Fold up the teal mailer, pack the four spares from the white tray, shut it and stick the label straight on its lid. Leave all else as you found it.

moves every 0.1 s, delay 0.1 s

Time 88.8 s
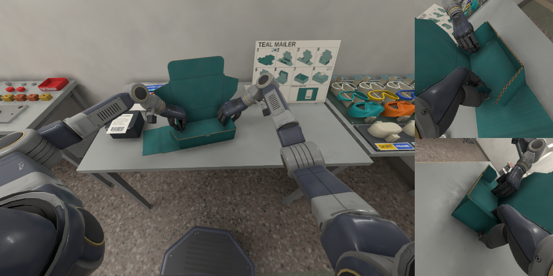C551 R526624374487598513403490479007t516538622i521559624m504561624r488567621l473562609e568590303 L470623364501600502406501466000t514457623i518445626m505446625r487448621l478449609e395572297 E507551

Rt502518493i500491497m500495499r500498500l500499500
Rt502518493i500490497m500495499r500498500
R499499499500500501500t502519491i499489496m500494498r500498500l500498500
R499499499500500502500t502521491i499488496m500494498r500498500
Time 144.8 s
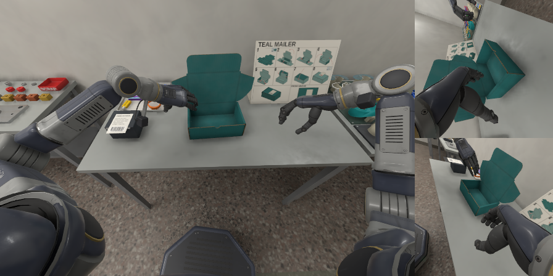C551 R574591338475596488429491570046t515516624i521577625m504577625r488577622l472580609e611594270 L472594365498586551401503491096t515512623i521395624m504394625r487394622l473399604e390571292 E507551

L451498496490501500500e489498483
L451499496491501500500e492499486
L451499496491501500500e494499489
L451499496490500500500e495495492
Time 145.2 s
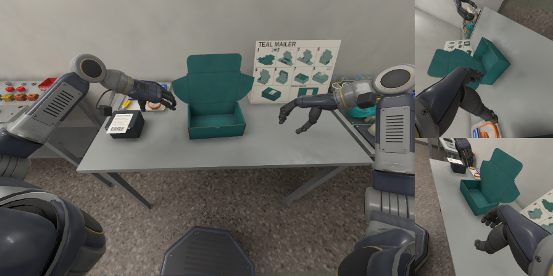C551 R574591338475596488429491570046t515516624i521577625m504577625r488577622l472580609e611594270 L448593363500593538400503492096t515512623i521395624m504394625r487394622l473399604e385571283 E507551

L452500497490500500500e497492497
L452500497490501501500e498490499
L452499496490501501500
L452499496491501500500
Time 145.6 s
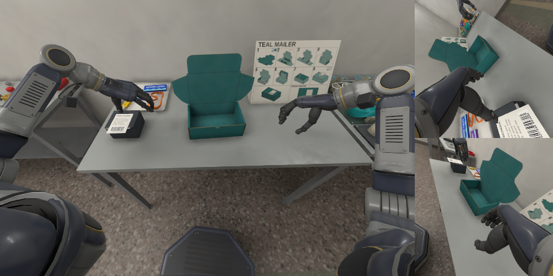C551 R574591338475596488429491570046t515516624i521577625m504577625r488577622l472580609e611594270 L427593361500597523400502493096t515512623i521395624m504394625r487394622l473399604e383567281 E507551

L452500496491501500500
L452500497490501501500e505483512
L452499497490501501500e508481516
L452499497491501501500e511481522
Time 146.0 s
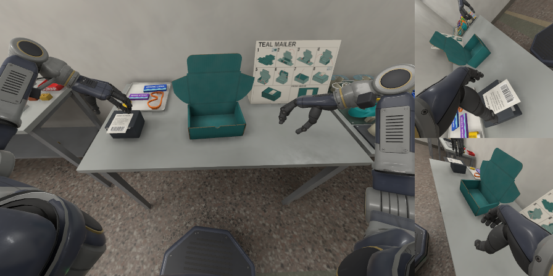C551 R574591338475596488429491570046t515516624i521577625m504577625r488577622l472580609e611594270 L405593359501600509400501495096t515512623i521395624m504394625r487394622l473399604e385561286 E507551

L462500497492501501500e514483522
L481500498496500501500
hold
hold
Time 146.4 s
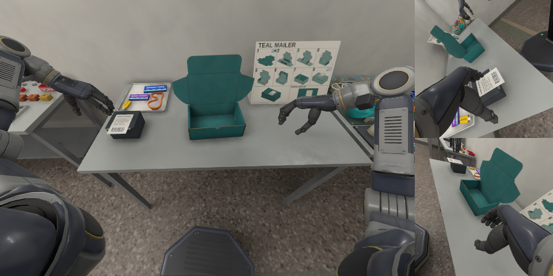C551 R574592338475596488429491570046t515516624i521577625m504577625r488577622l472580609e611595269 L392594358501600500400501496096t515512623i521395624m504394625r487394622l473399604e389558291 E507551

hold
hold
hold
L501498498
hold
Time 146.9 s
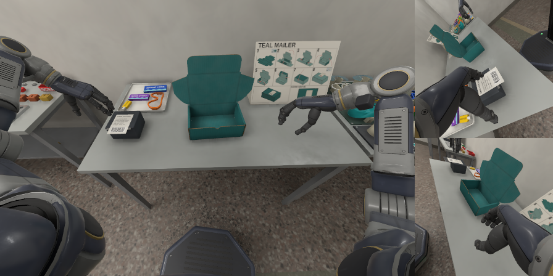C551 R574592338475596488429491570046t515516624i521577625m504577625r488577622l472580609e611595269 L392594358500600500400500496096t515512623i521395624m504394625r487394622l473399604e388558291 E507551

hold
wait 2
Li501500500r500506501l499498499
Lm501500500r500534498l500515505
Li502499500m502500500r502561473l504547499
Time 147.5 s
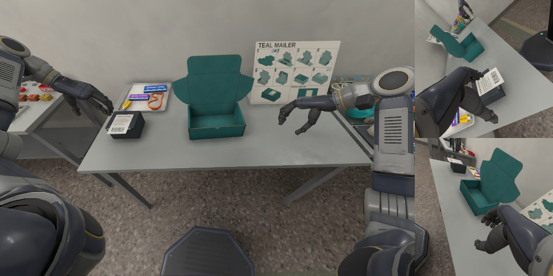C551 R574592338475596488429491570046t515516624i521577625m504577625r488577622l472580609e611595269 L392593358500600500400500495096t515512623i522396625m504394625r487407623l473403606e388558291 E507551

Lm502500500r502553452l507560472
Lr504526451l505541452
Lr501505472l502512460
Ll500500484
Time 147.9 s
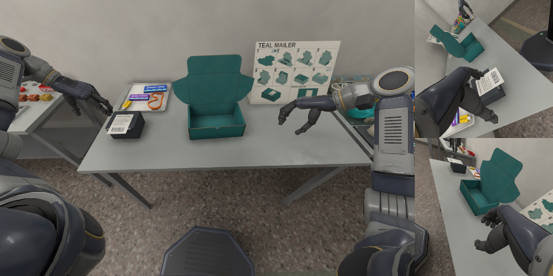C551 R574592338475596488429491570046t515516624i521577625m504577625r488577622l472580609e611595269 L392593358500600500400500495096t515512623i523394624m506394625r490459569l478462566e388558291 E507551

hold
Lr500500499l501500498
Lr500500499 B503502498
B510510493
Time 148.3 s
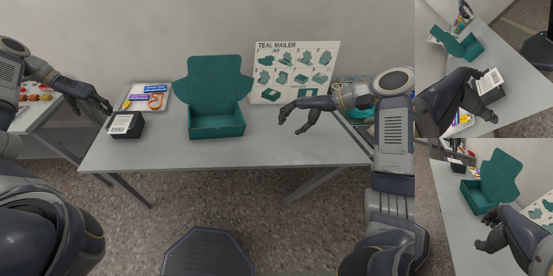C551 R574592338475596488429491570046t515516624i521577625m504577625r488577622l472580609e611595270 L392593358500600500400500495096t515512623i523394624m506394625r490460567l479462561e388558291 E507551

B521520485
Ll500499499 B531529479
B538535474
B542538472
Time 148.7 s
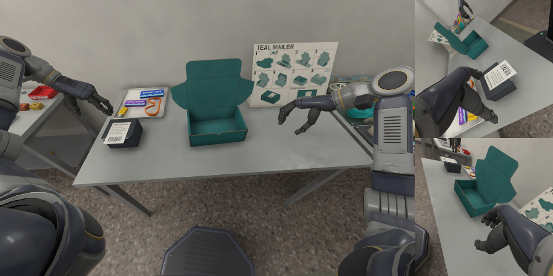C551 R574592338475596488429491570046t515516624i521577625m504577625r488577622l472580609e611595270 L392594359500600500400500495096t515512623i523394624m506394625r490460566l479461560e388558291 E507551

B542538471
B539535473
B533530477
B524522484
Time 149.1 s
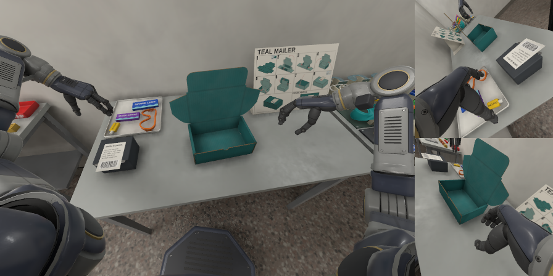C551 R574592338476596488429491570046t515516624i521577625m504577625r488577622l472580609e612595269 L392594358500600500400500495096t515512623i523394624m506394625r490460566l479461560e389557290 E507551

B513512491
hold
hold
hold
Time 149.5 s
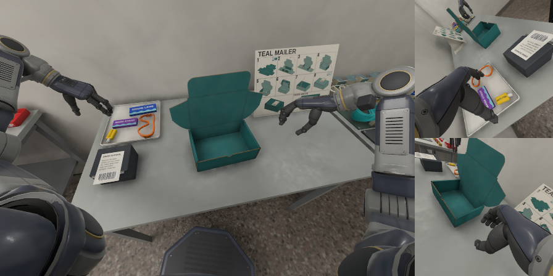C551 R574591337475596488429491570046t515516624i521577625m504577625r488577622l472580609e611595269 L392593358500600500400500495096t515512623i523394624m506394625r490460566l479461560e388558290 E507551

hold
hold
hold
hold
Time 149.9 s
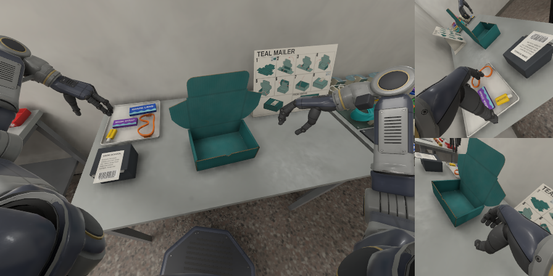C551 R574592338475596488429491570046t515516624i521577625m504577625r488577622l472580609e611595269 L392594358500600500400500495096t515512623i523394624m506394625r490460566l479461560e389558290 E507551

hold
E507500
E528498
E555496
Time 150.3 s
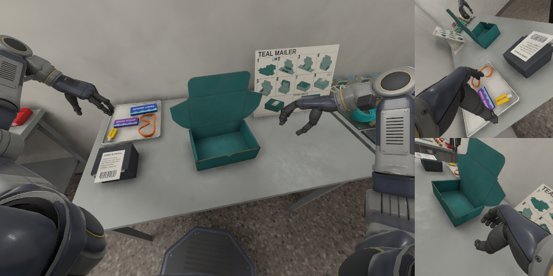C551 R578592335475596489432491573046t515516624i521577625m504577625r488577622l472580609e613595265 L397593362500600500400500499096t515512623i523394624m506394625r490460566l479461560e391558295 E509551

E573495
E571495
E548496
hold
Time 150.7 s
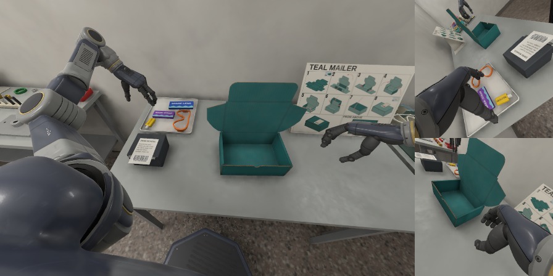C549 R604592309473596496455491589046t515516624i521577625m504577625r488577622l472580609e618595232 L438594386500600500404500527096t515512623i523394624m506394625r490460566l479461560e413558323 E525549

hold
hold
hold
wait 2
L501514499
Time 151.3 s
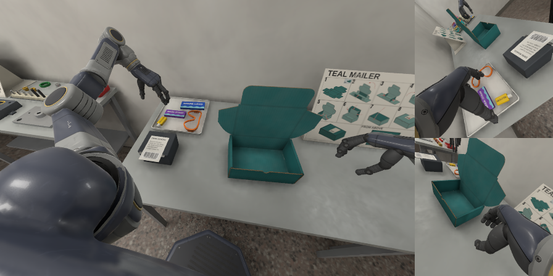C549 R606592306473596497458491590046t515516624i521577625m504577625r488577622l472580609e618595228 L443594388500600500405500530096t515512623i523394624m506394625r490460566l479461560e416558326 E527549

L501529499
L501535498
L501531498
L501518498
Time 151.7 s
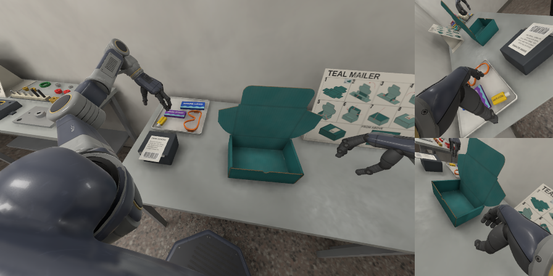C549 R606592306473596497458491590046t515516624i521577625m504577625r488577622l472580609e618595228 L443604388500600500405500530096t515512623i523394624m506394625r490460566l479461560e415564325 E527549

L501505499
hold
R500500499 L500499499
Lt500496501i500507501m500505500
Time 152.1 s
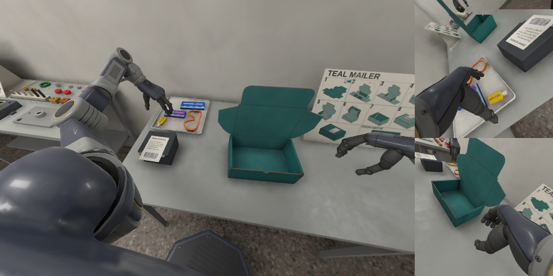C549 R606592306473596497458491590046t515516624i521577625m504577625r488577622l472580609e618595228 L444609388500600500405500530096t515512623i523394624m506394625r490460566l479461560e415567325 E527549

L500503498t500489501i500515501m500513500
L500507498500501500500t500489501i500514500m500513500
L500508498500502500500t500487500i500511500m500512500
L501508498500502500500t500488500i500512500m500512500
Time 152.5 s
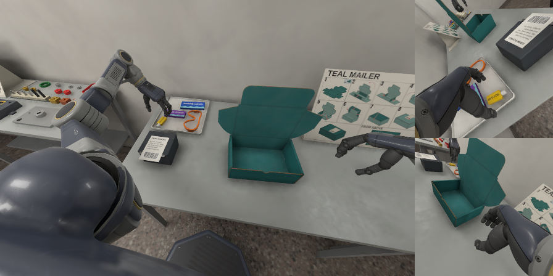C549 R606592306473596497458491590046t515516624i521577625m504577625r488577622l472580609e618595228 L444612387500600500405500532075t515499624i523411625m506408625r490460566l479461560e416568324 E527549

L501508498500502500500t500488500i500513500m500512500
L501507499500502500500t500488500i500512500m500512500e503500501
L501507499t500489500i500505500m500510500e502500500
L500508498501501500500t500496500i500503500m500505500
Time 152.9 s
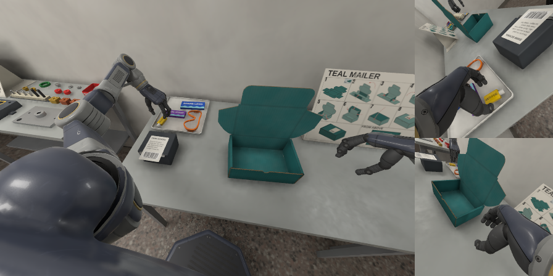C549 R606592306473596497458491590046t515516624i521577625m504577625r488577622l472580609e618595228 L444616387500600500406500534045t515484624i523425625m506424625r490460566l479461560e416569325 E527549

L500508498500502500500t500497500m500503500
L500508498t500499500
L501508499t501489498i500506499m500506499r500500498l500500498
L500508499t500497500i500502500m500501500r500500499l500500499
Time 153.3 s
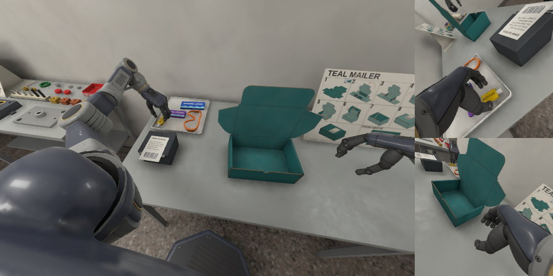C549 R606592306473596497458491590046t515516624i521577625m504577625r488577622l472580609e618595228 L444620387500600500407500536037t515479624i523427625m506428625r490460566l479461559e417571325 E527549

L500509499t500501500i500499500m500499500r500500501
L500510499r500500501l500500501
L500508499
L500505499
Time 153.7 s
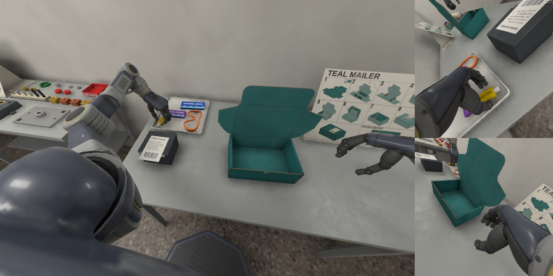C549 R606592306473596497458491590046t515516624i521577625m504577625r488577622l472580609e618595228 L444624387500600500407500536038t515480624i523427625m506427625r490460566l478461559e417573325 E527549

hold
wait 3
L499499499t500496500i500503500m500504500
L498499499t500488500i500511500m500511500
Lm500511500
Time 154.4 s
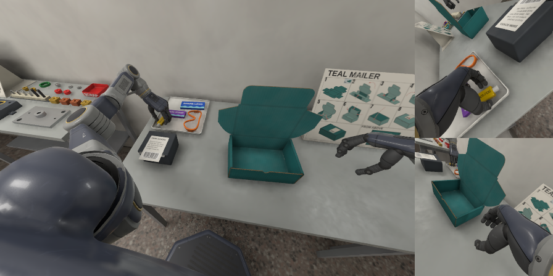C549 R606592306473596497458491590046t515516624i521577625m504577625r488577622l472580609e618595228 L444625387500600500407500536034t515477624i523428625m506429625r490460566l478461560e418573325 E527549

L500498499i500511500
L500494499t500497499i500500499m500500499
L501486499t501491497i499500499m500501498r500500498l501500498
L506470496501497500500t502486496i499502498m500503497r500500497
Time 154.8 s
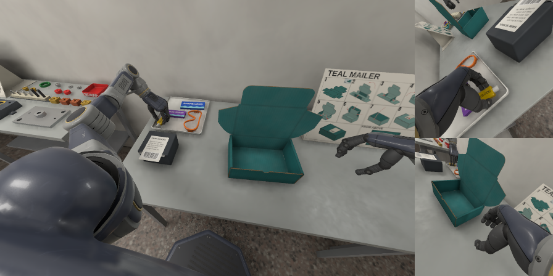C549 R606592306473596497458491590046t515516624i521577625m504577625r488577622l472580609e618595228 L444623387500600500407500536027t515475625i524433626m506433626r490460566l478461560e417572325 E527549

L512457492501495500500t501489497m500505498r500500497l501500497e486486492
L518455486500492500500i500507498m500507498r500500497e483486489
L523460480500489500500t501490498r500500497l501500498e481493485
L527473472500487500500r500500497l500500498e479503480
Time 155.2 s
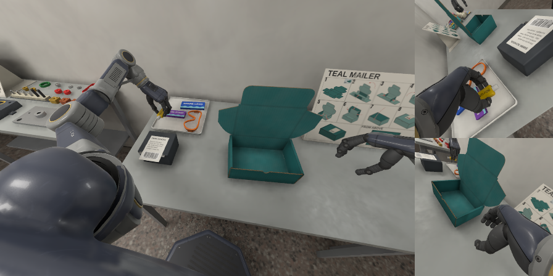C549 R606592306473596497458491590046t515516624i521577625m504577625r488577622l472580609e618595229 L450606383500600501404499527026t515473624i524432625m506433625r490460562l479461556e409568319 E527549

L531486465500484500500e478511475
L534495462499483499500t501488497i499505499r500500497l500500498e480513474
L535498461499483499500e483512475
L535500460500482499500r500499498l500499498e486510477
